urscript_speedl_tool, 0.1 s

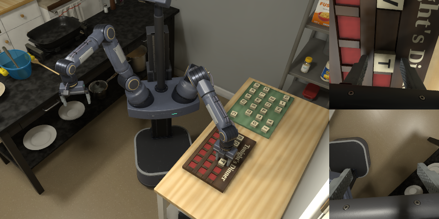R -465 1039 1061, 0 100 0, -99 0 -12, 110. L 283 1292 868, 0 100 0, 80 0 -60, 54. Base. Camera 1338, -1 72 69, 100 2 0

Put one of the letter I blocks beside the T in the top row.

speedl(in_tool([0.000, 0.003, 0.001, 0.00, 0.00, 0.00]), a=5) # right
rq_move(0) # right
speedl(in_tool([0.189, 0.026, -0.101, 0.01, 0.00, 0.35]), a=5) # left
rq_move(130) # left
set_base([0.000, 0.000, 0.00])
